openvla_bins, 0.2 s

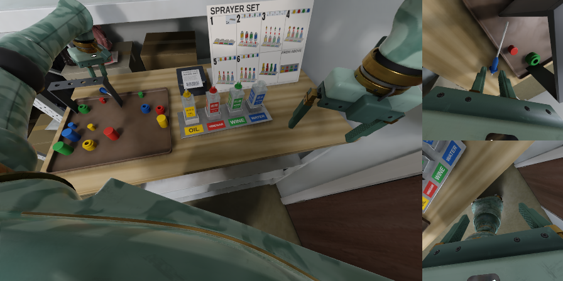R 243 -26 309, 0 51 86, 95 27 -16, 110. L -469 -261 598, -23 58 78, -60 55 -58, 28. Base. Head 18 60. Camera 456, 0 -50 -87

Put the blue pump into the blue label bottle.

128 128 128 128 128 128 255 124 136 133 128 127 127 64 128 128 128 128 128
